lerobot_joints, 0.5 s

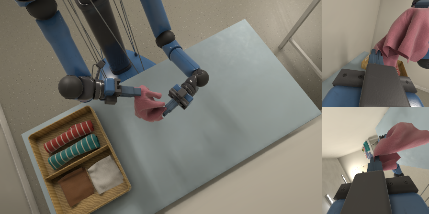R joints 3 48 113 62 -110 71, 592 -55 506, 35 81 -47, -18 -43 -89, 2. L joints 1 31 84 90 -73 -64, 665 11 368, 29 -95 12, -96 -28 4, 2. Torso joints 672. Base. Camera 932 -107 1318, -29 12 -95, 49 87 -4
{"right_j1.pos": 2.7, "right_j2.pos": 48.3, "right_j3.pos": 112.7, "right_j4.pos": 61.8, "right_j5.pos": -109.8, "right_j6.pos": 71.1, "right_grip.pos": 2, "left_j1.pos": 0.8, "left_j2.pos": 30.6, "left_j3.pos": 84.1, "left_j4.pos": 89.7, "left_j5.pos": -72.6, "left_j6.pos": -63.6, "left_grip.pos": 2, "t1.pos": 671.5, "forward.pos": 0.0, "left.pos": 0.0, "turn_left.pos": 0.0}

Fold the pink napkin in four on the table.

{"right_j1.pos": 6.4, "right_j2.pos": 46.4, "right_j3.pos": 111.2, "right_j4.pos": 64.0, "right_j5.pos": -109.4, "right_j6.pos": 67.3, "right_grip.pos": 14, "left_j1.pos": 2.0, "left_j2.pos": 33.3, "left_j3.pos": 96.7, "left_j4.pos": 68.7, "left_j5.pos": -78.1, "left_j6.pos": -51.2, "left_grip.pos": 2, "t1.pos": 671.5, "forward.pos": -0.1, "left.pos": 0.0, "turn_left.pos": 0.0}
